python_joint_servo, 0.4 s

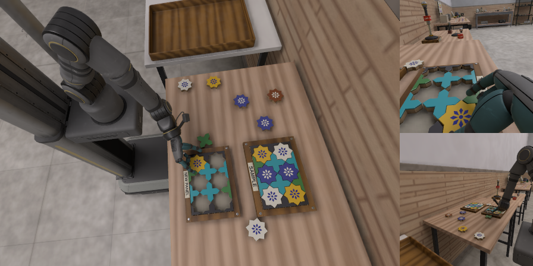R joints 29 25 7 140 55 -51 46, 390 -247 896, 69 -29 -67, -39 -92 0, 47, tips 12 -2 105, 12 80 106, 6 37 56. Torso joints 561. Base. Camera 445 -450 1586, -4 41 -91, 99 -9 -8
arm.servo_j([0.501, 0.442, 0.125, 2.450, 0.960, -0.888, 0.797])
arm.gripper.move(0.047)
arm.move_thumb(0.012, -0.002, 0.105)
arm.move_index(0.012, 0.080, 0.106)
arm.move_middle(0.006, 0.037, 0.056)
torso.move(0.561)
base.move(0.000, 0.000, 0.000)

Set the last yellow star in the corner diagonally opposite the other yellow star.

arm.servo_j([0.407, 0.372, 0.203, 2.484, 0.942, -0.880, 0.763])
arm.gripper.move(0.056)
arm.move_thumb(0.012, -0.008, 0.104)
arm.move_index(0.013, 0.085, 0.105)
arm.move_middle(0.006, 0.037, 0.062)
